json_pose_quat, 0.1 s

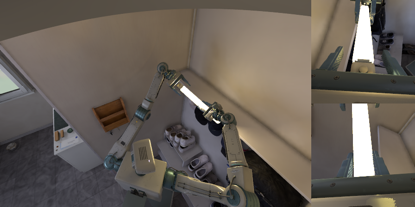R 490 -298 1737, 67 69 -27, 73 -53 44, 37. L 549 -169 1794, -19 -76 -62, -73 53 -44, 80. Camera -187 -228 2445, 64 24 -73, 29 -96 -6
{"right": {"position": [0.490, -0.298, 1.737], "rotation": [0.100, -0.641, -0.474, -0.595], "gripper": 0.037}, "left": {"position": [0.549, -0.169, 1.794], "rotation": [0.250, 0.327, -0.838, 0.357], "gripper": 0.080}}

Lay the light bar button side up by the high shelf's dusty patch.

{"right": {"position": [0.486, -0.304, 1.735], "rotation": [0.102, -0.640, -0.475, -0.595], "gripper": 0.027}}
